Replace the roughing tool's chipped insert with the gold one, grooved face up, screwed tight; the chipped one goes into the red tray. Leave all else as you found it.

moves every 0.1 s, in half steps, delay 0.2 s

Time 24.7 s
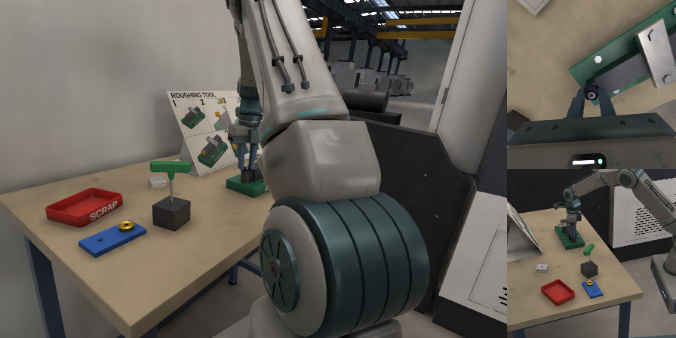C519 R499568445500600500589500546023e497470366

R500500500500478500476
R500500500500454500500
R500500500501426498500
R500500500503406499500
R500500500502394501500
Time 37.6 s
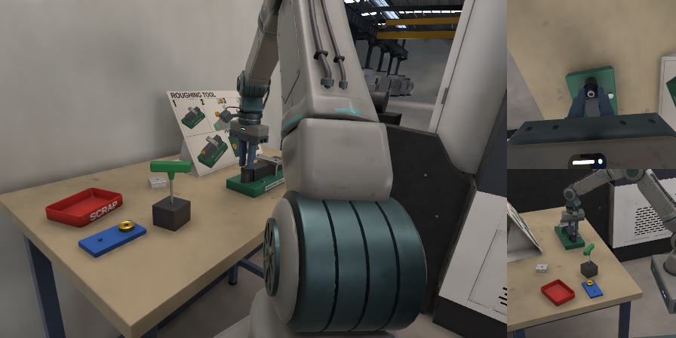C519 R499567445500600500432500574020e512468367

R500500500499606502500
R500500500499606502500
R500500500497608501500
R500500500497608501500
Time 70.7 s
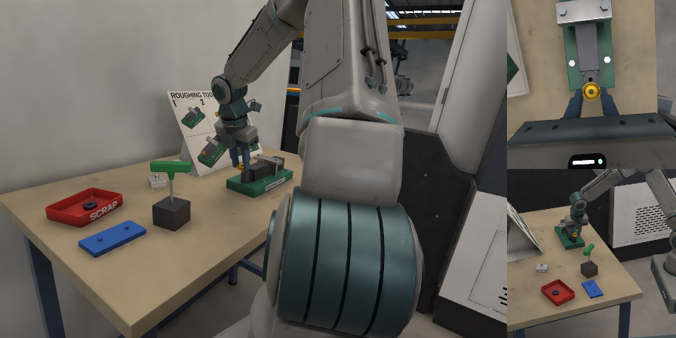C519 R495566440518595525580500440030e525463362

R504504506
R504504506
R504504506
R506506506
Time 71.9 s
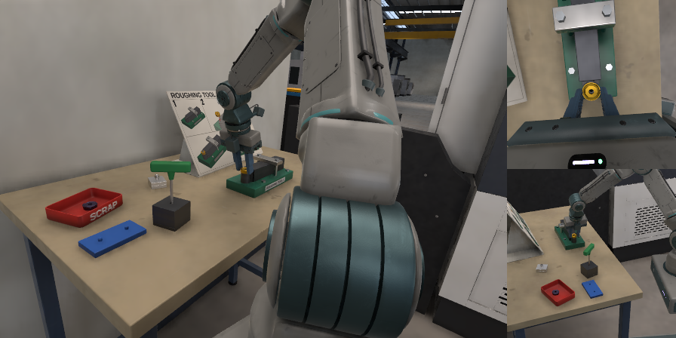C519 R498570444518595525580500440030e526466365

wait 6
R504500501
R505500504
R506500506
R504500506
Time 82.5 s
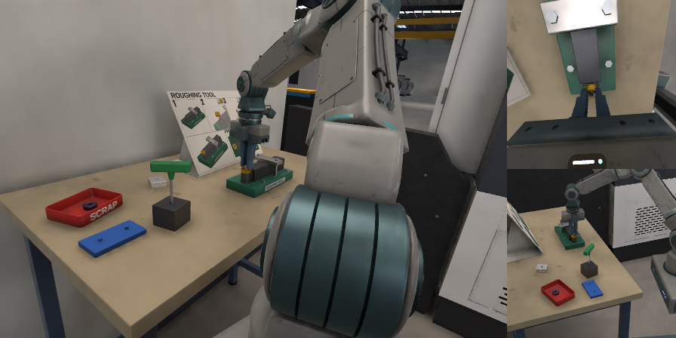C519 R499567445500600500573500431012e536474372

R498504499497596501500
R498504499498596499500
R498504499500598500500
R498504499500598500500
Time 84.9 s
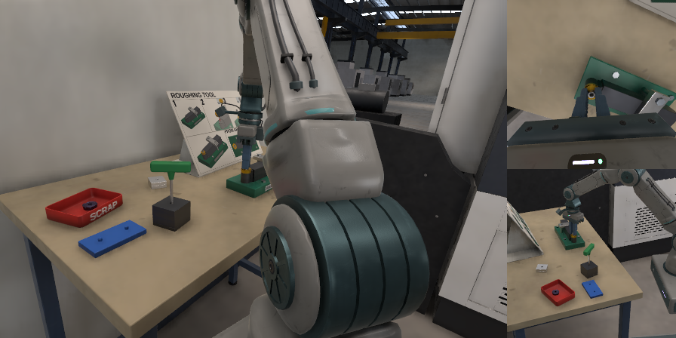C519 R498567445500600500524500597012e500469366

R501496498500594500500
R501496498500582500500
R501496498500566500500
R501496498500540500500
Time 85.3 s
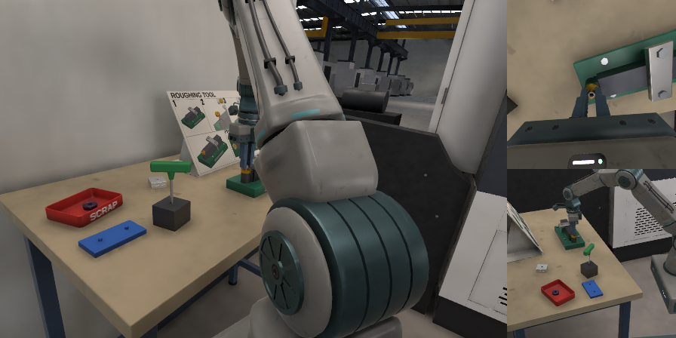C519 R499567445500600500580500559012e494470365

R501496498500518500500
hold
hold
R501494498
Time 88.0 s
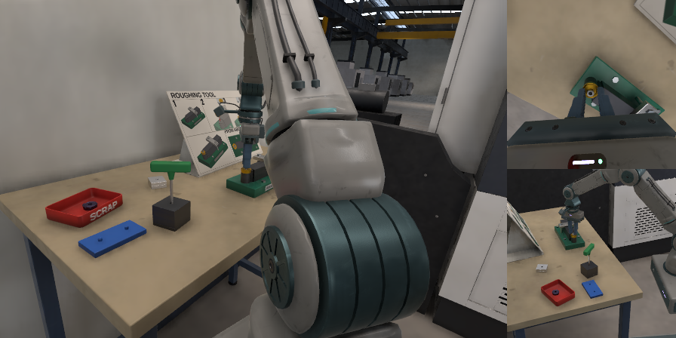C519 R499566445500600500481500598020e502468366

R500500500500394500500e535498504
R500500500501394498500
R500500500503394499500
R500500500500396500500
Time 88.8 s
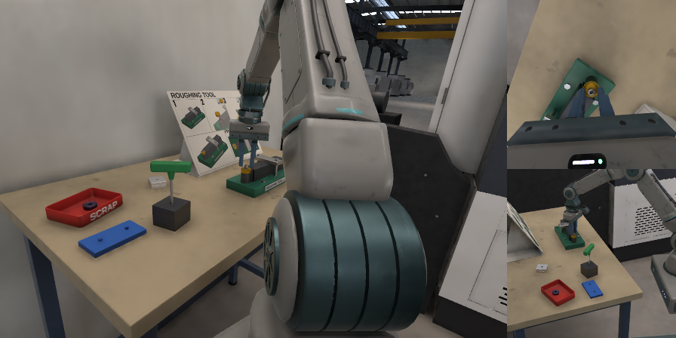C519 R499566445500600500401500485020e514468368

R500500500500394500500
R501500498500394500500
R500500500500396500500e536508506
R500500500501396498500
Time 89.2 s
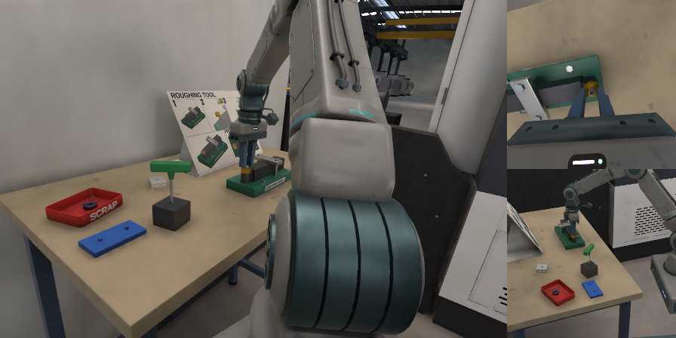C519 R499567445500600500440500420020e520469369

R500500500503394499500
R500500500500394500500
R500500500500394500500
R500502500500394500500
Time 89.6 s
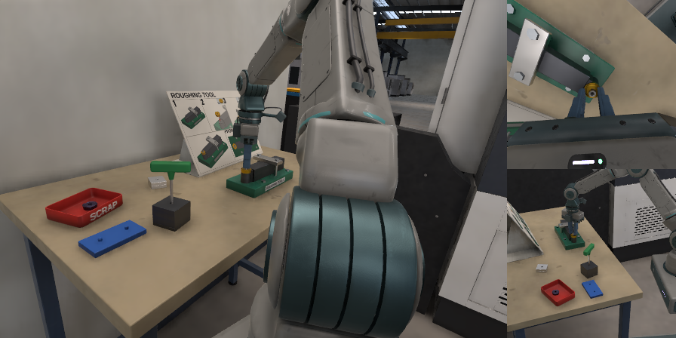C519 R499567445500600500512500401020e527470370

R500502500500394500500
R500500500501398498500
R502500501503416499500
R500500500502440501500
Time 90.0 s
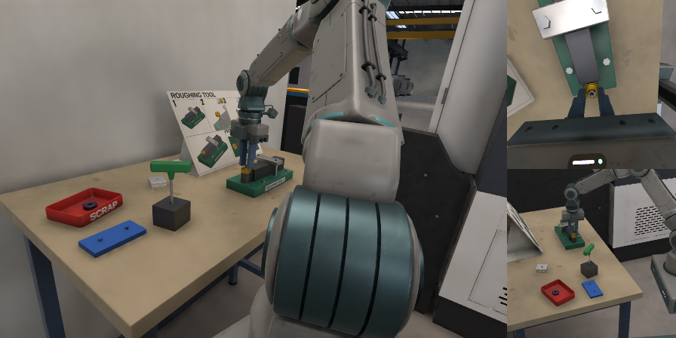C519 R499567445500600500571500430020e533473371

R501500498500468500500e516510503
hold
R500500500500498500500
hold
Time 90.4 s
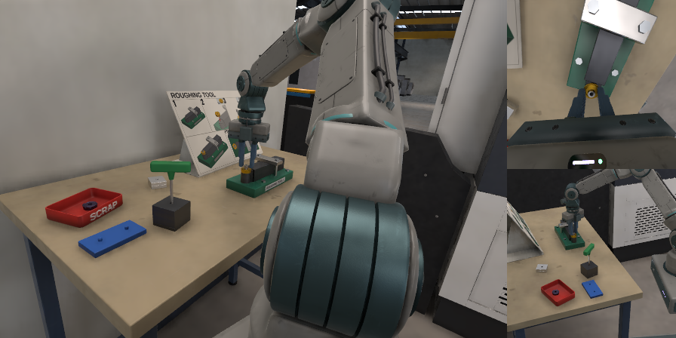C519 R499567445500600500598500478020e537475372

hold
R500500500500522500479
R500500500500546500500
R499500497499574502500
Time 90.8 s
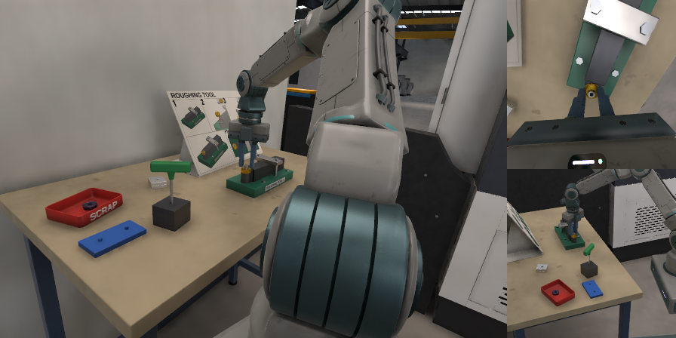C519 R499567445500600500598500478020e537475372

R499500497499594502500
R499500497498604499500
R499500497498606499500
R499500497499606502500
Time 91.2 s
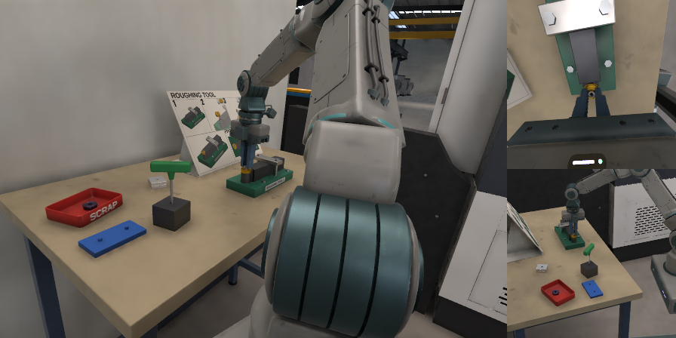C519 R499567445500600500570500429011e533473371

R498502499499606502500
R498502499499606502500
R498502499499604502500
R497502501497604501500
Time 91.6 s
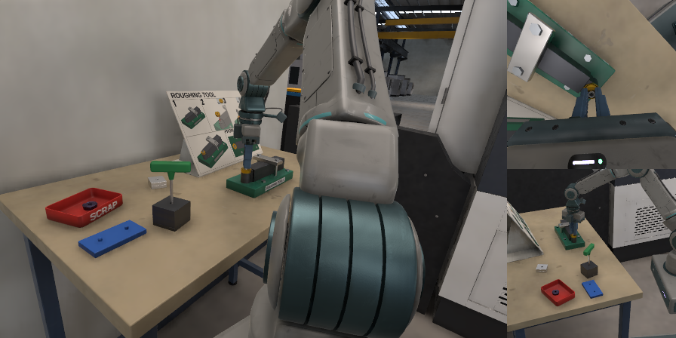C519 R499567445500600500500500400011e526470370

R497502501497606501500
R497502501500606500500e475496498
R497502501500606500500
R499502502499606502500
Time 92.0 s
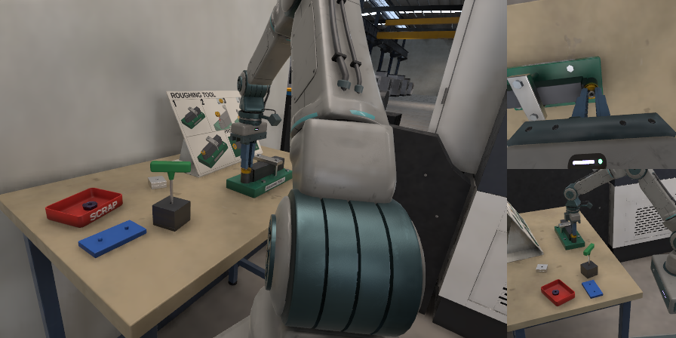C519 R499567444500600499431500428011e520469368

R499502502499606502500
R499502502500606500500
R499504504500606500500
R499504502499604502500
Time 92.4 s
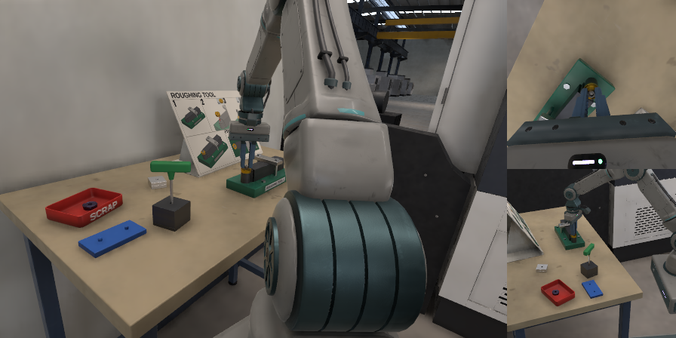C519 R499567444500600499400500496011e514468368

R499504502499604502500
R501504503500606500500
R501504503500602500500
R501504503500578500500
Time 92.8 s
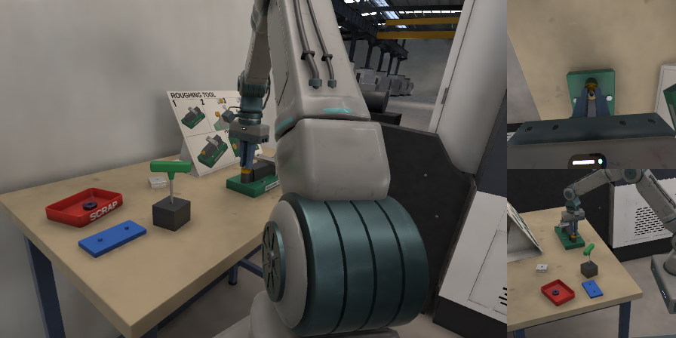C519 R498567444500600499425500566011e508468367

R501504503500552500500
R502504501500538500500
R502504501500534500500
R502504501500534500500
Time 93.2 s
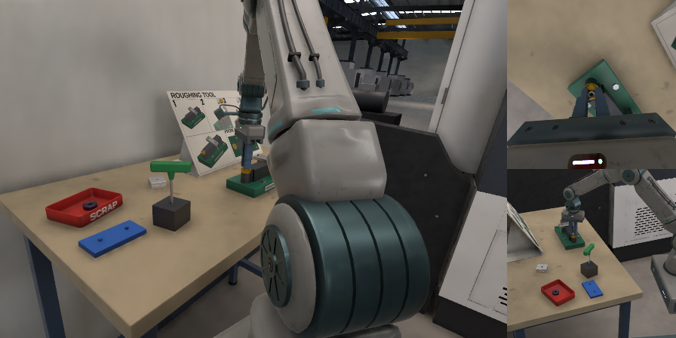C519 R498567444500600500468500595011e503468366

R502504501500538500500
R502506501500562500500
R502506501498588499500e481506500
R502506501497602501500
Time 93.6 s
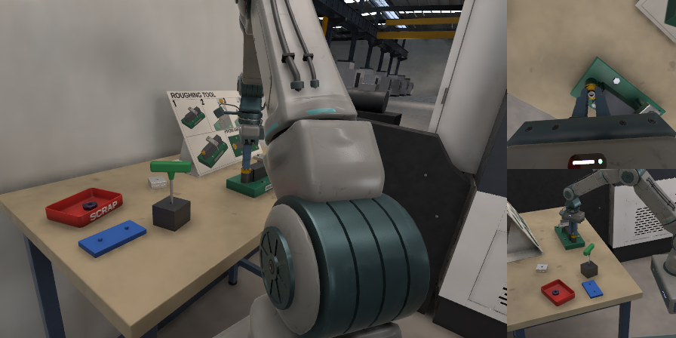C519 R498567445500600500495500600011e501468366

R502506501499602502500
R503506499500578500500
R503506499498552499500
R501506498498538499500
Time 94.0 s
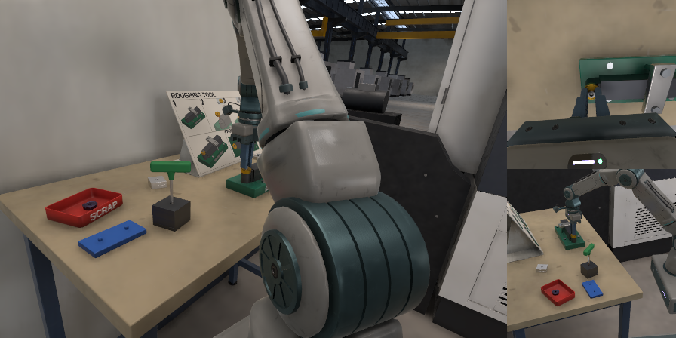C519 R498567445499600500561500579011e496469365

R501506498498534499500
R501506498498534499500
R501506498498536499500
R501506498498542499500
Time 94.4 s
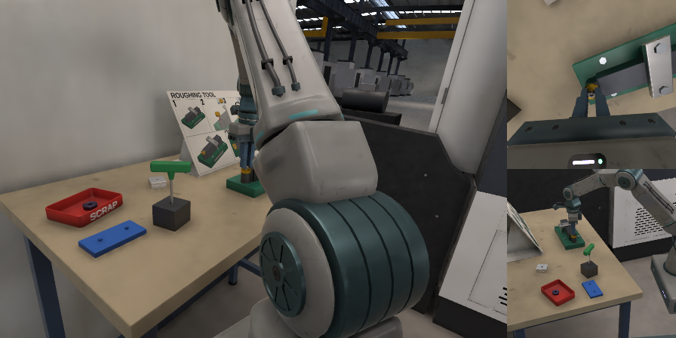C519 R498567445500600500581500558011e493470365

R501506498498544499500
R501506498498528499500
R501506498500510500500
hold
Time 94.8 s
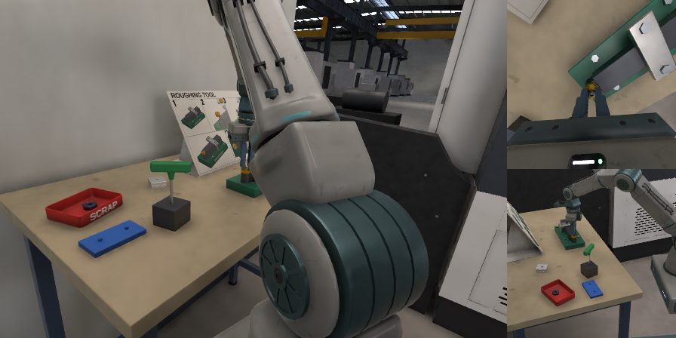C519 R499567445500600500595500532011e491471365

hold
R500500500500500500500
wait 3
R500504500498478499514
R501506498498452499509
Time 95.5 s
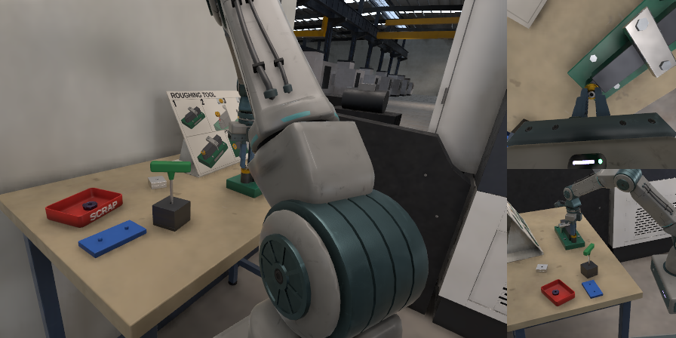C519 R499567445500600501595500530011e490471365

R501504498500426500500
R500500500500406500500
R500500500500396500500
R501500503501394498500
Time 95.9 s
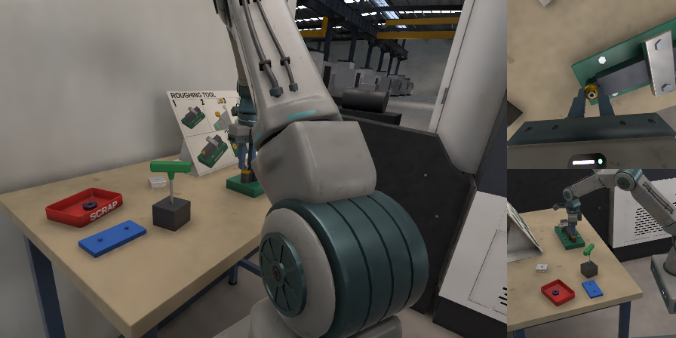C519 R498568445500600500576500564020e493471365

R502498501503394499500
R500498500500394500500
R500500500500394500500
R500500500500394500500
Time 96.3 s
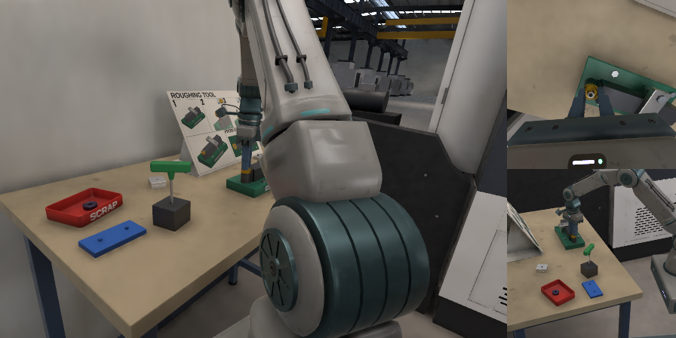C519 R499568445500600500510500600020e499469366

R498500499500396500500
R500498500501396498500
R500500500503394499500
R500500500500394500500e537498504
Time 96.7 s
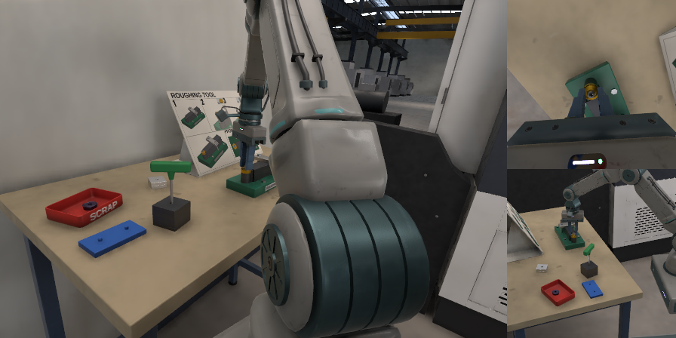C519 R498568445500600500438500579020e505468367

R501500498500394500500
R502500501500394500500
R500500500500394500500
R500500500501396498500
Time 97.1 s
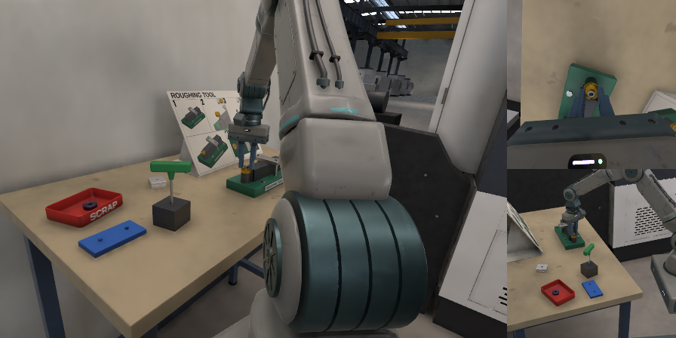C519 R499568445500600500401500513020e511468368

R500500500501396498500
R500500500500394500500
R500500500500394500500
R500500500502394501500
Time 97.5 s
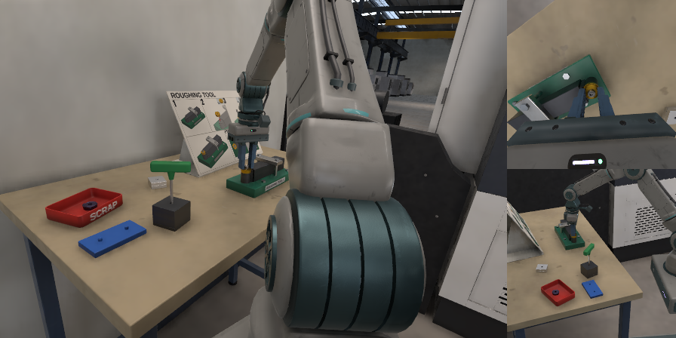C519 R498568445500600500419500441020e517469368

R501500498503394499500
R501500498501394498500
R500500500501396498500e535512508
R499500502500396500500
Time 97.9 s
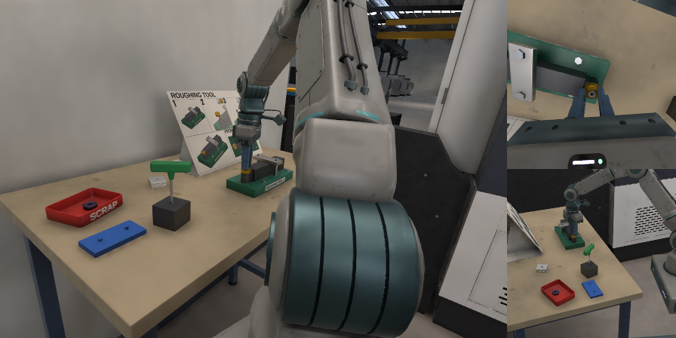C519 R499568445500600500483500401020e523469369

R502498501500394500500
R500500500500394500500
R498500499501394498500
R500500500501398498500
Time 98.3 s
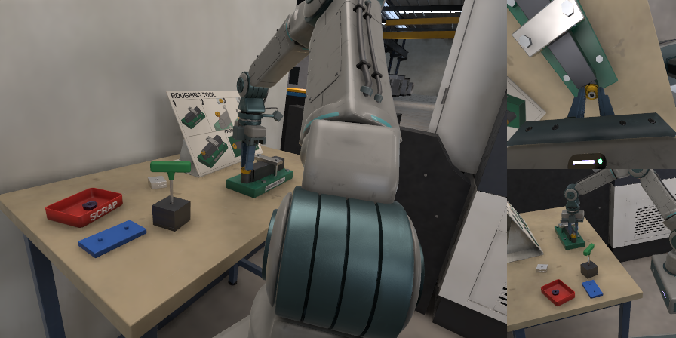C519 R499568445500600500556500417020e530472371

R500500500500416500500
R500500500502440501500
R500500500500468500500
R501500498500488500500
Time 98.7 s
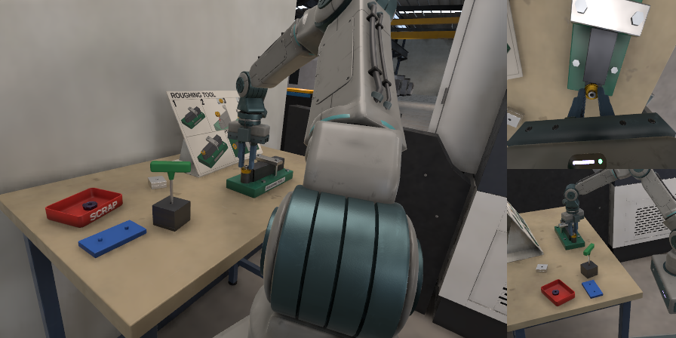C519 R499568445500600500595500470020e535475372

R500500500
hold
R500500500500504500479
R500500500500522500500
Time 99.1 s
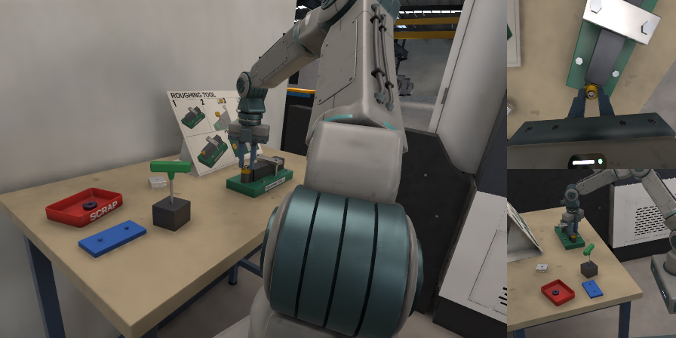C519 R499568445500600500598500479020e537475372

R500500500500544500500
R501500498499572502500
R499500497499594502500
R499500497500604500500
